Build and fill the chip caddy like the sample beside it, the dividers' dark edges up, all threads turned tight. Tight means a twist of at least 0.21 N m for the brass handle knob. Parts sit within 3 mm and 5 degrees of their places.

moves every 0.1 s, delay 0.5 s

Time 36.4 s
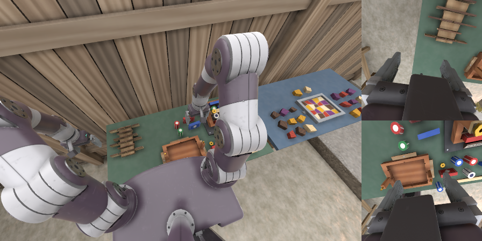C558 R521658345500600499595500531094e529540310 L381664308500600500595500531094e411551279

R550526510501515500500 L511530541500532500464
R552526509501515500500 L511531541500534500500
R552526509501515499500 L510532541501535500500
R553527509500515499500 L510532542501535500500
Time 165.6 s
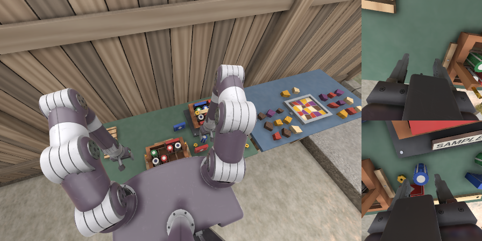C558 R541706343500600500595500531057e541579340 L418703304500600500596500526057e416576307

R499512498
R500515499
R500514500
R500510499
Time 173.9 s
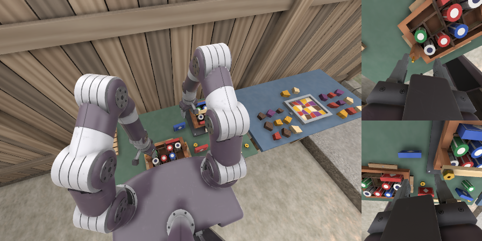C558 R510673366500600500584500555057e520556329 L455684307500600500589500455057e454558302

B493485500
B488473500
B483463500
B478454500
B475447500
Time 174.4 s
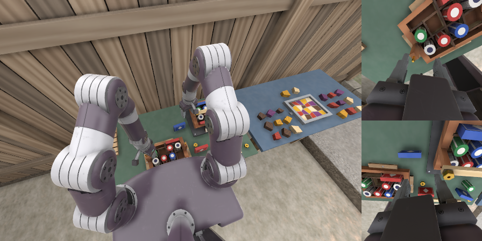C558 R510673366500600500584500555057e520556330 L455685307500600500589500455057e454558302

L501499499500500500500 B473442501
L500499500 B472440501
B471438500
B472439500
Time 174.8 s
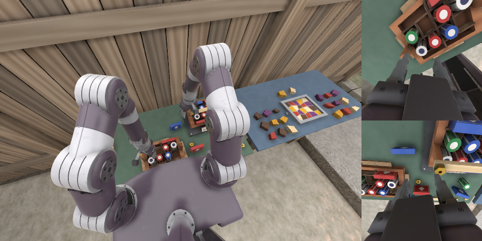C558 R512673365500600500584500555057e523556329 L457685307500600500589500455057e457558301

B473443500
B476449500
R497499499 B479455500
B484465500
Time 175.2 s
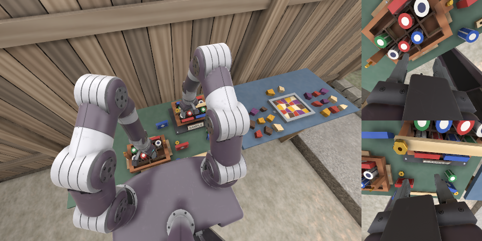C558 R510673366500600500584500555057e520556330 L455684307500600500589500455057e454558302

B488475500
B494487500
hold
hold
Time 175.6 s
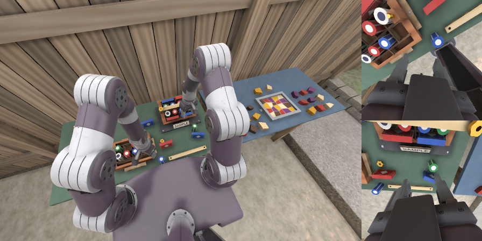C558 R510673366500600500584500555057e519556330 L454684307500600500589500455057e453558302

hold
hold
hold
hold
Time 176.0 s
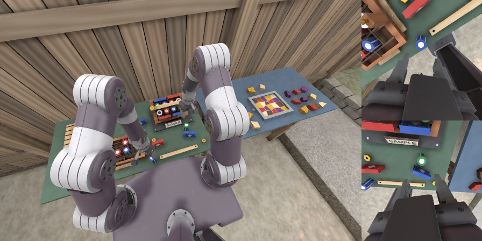C558 R509673366500600500584500555057e518556330 L454684307500600500589501455057e452558302

hold
hold
hold
L498506501
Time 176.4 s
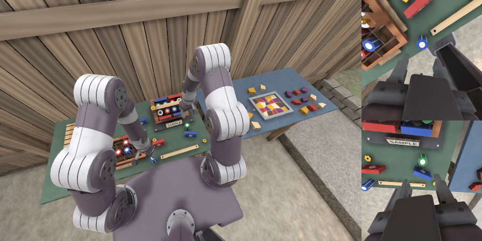C558 R511673366500600500584500555057e521556329 L456685307500600500589500455057e455558302

L498514502
L499523502
L500528500
L500529499500500500500
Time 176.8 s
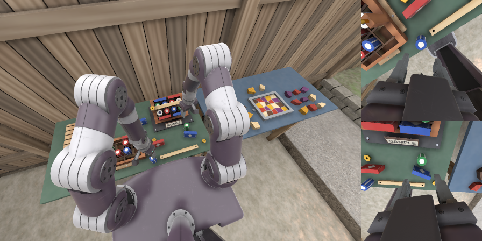C558 R510673366500600500584500555057e520556330 L455684307500600500589500455057e454558302

L499527499
L500525499
L500523498
L500522499
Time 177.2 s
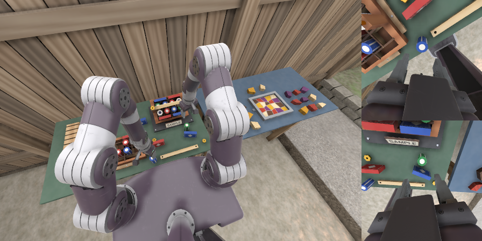C558 R510673366500600500584500555057e520556330 L455690308500600500589500455057e454563306

L500520499
L500517499
L500514499
L499510499
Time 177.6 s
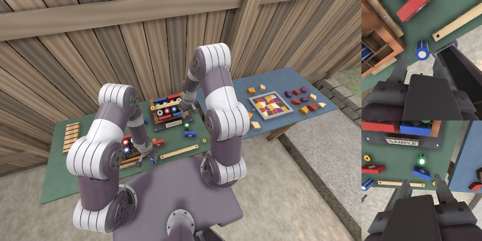C558 R510673366500600500584500555057e520556329 L455702308500600500589500455057e455575312

L499506499
hold
L500500499
L500499499500500500476
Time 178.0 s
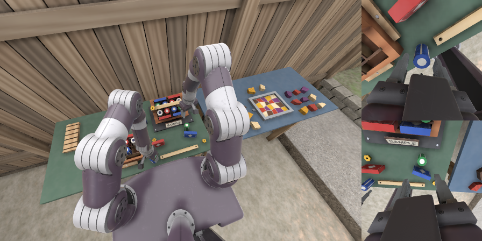C558 R510673366500600500584500555057e520556329 L455711308500600500589500455057e456584315

L500500499
hold
hold
hold
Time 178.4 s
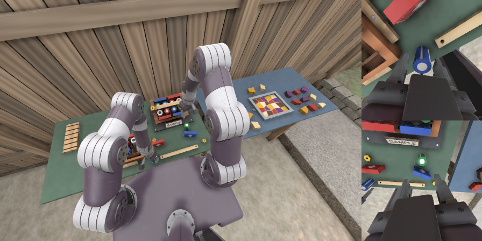C558 R510673366500600500584500555057e520556329 L455714308500600500589500455057e456588316

L500500499500501500493
hold
hold
L500493499
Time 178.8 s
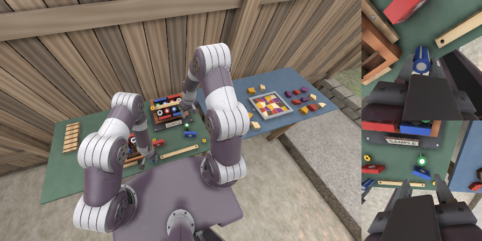C558 R510673366500600500584500555057e520556329 L454714308500600500589500455038e456588316

L498484499
L492471502
L484460505
L473460508
L464466510
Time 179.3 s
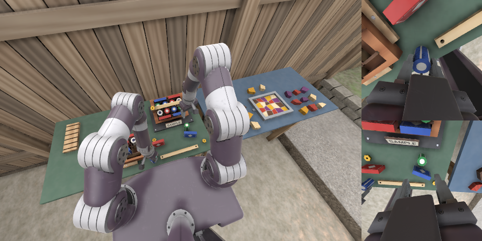C558 R510673366500600500584500555057e520556329 L455714308500600500589500454039e456588316

L457473514
L454479516
L453483516
L453486515
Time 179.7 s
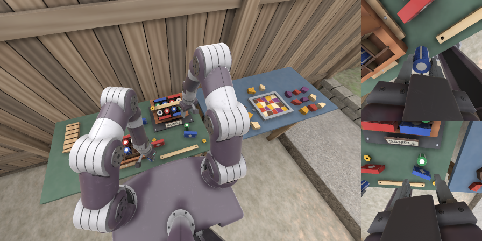C558 R510673366500600500584500555057e520556329 L451703309500600500589500454039e451576313

L451490515500499500500
L450495517
L449500518
L451504516
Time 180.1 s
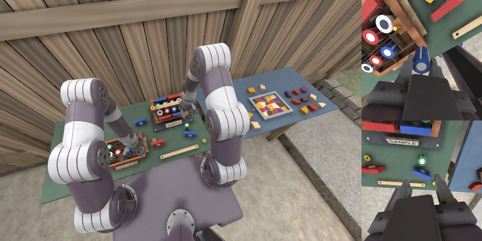C558 R510673366500600500584500555057e520556330 L434692315500600500589500454039e436565307

L459515513
L469526510
L481527507
L491519503
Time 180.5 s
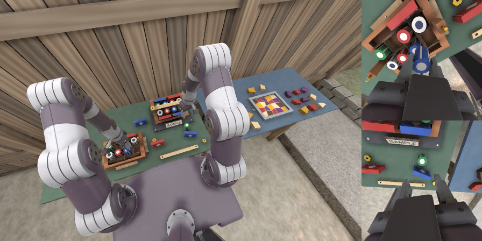C558 R510673366500600500584500555057e520556329 L415688322501600499589499455039e421564304

L498509500
hold
hold
hold
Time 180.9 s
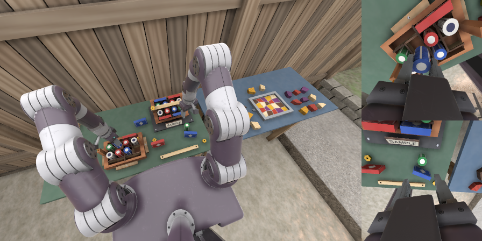C558 R510673366500600500584500555057e521556329 L398694327501600499589499455039e411572305

L500499500
hold
R501503500 L500500500501501500500
R502509500 L500503501
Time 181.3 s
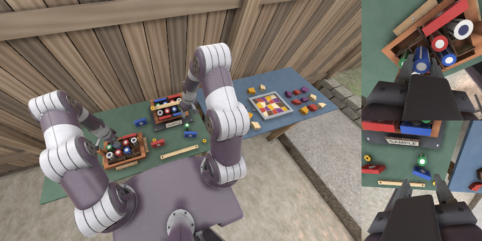C558 R510673365500600500584500555057e521556329 L395700328500600500589500455039e409577306

R502518501 L500508501
R501527501 L500513501
R501532500 L500516500
R501532499 L501515499
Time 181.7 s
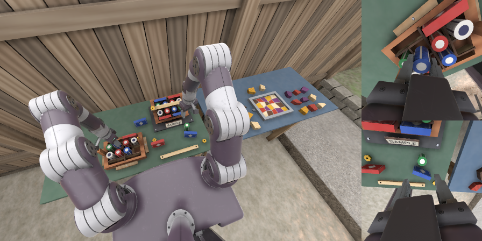C558 R510673365500600500584500555057e521556329 L395700328500600500589500455039e408578306

R501531498 L501512499
R500529499 L501509499
R501527499 L501507498
R501525499 L501504499
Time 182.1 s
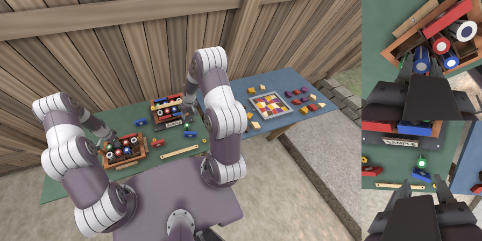C558 R511680366500600500584500555057e520561334 L395703329500600500589500454039e408581308

R501524499 L500502500
R500523499
R500522499
R500520500 L501500499
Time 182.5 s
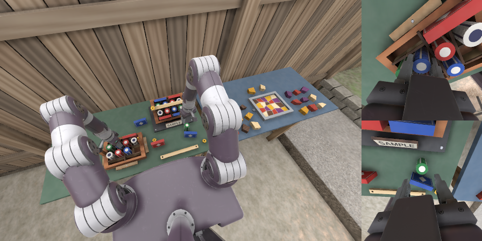C558 R511693366500600500584500555057e518571339 L395710329500600500589500454039e407586309

R501518499
R501516500
R500513499
R500509499
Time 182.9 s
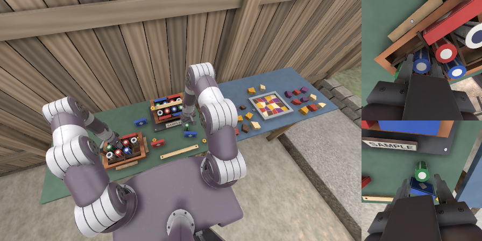C558 R511704366500600500584500555057e517580343 L395711329500600500589500454039e406588309

R500504499500500500476 L501501499501500500510
L501501499501500500505
hold
R501500499
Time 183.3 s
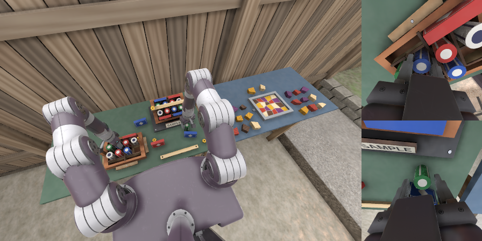C558 R511712366500600500584500555057e517588345 L395711329500600500589500454039e407588309

hold
R501500499501500500493
hold
hold
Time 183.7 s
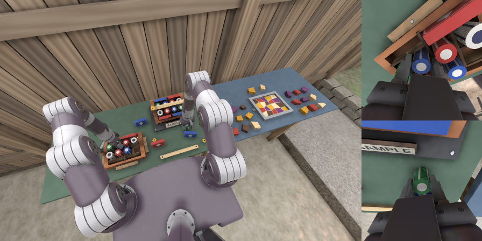C558 R511715366500600500584500555038e516590346 L395711329500600501589501454044e407588309

hold
hold
R501500500500500500500
L501498499
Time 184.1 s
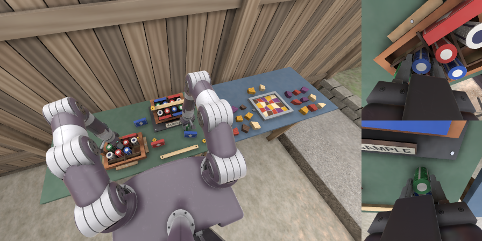C558 R511715366500600500584500555038e517590346 L395711329500600501589501454044e407588309

hold
hold
hold
R501492499 L501491499
